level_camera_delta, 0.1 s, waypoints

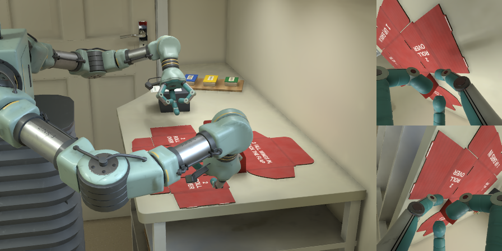R 63 578 1106, -11 79 61, -14 -61 78, 10, tips 0 0 147, 17 10 108, -16 9 108. L -39 578 1605, 14 79 -60, -18 62 77, 10, tips 0 0 147, 17 -9 108, -17 -10 108. Base. Camera 641, 0 37 93, 100 0 0

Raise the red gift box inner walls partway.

R490518461500497500501t500500500i500500500m500500500 L473519532500503500502t500501500i500500501m500500500 B500500500
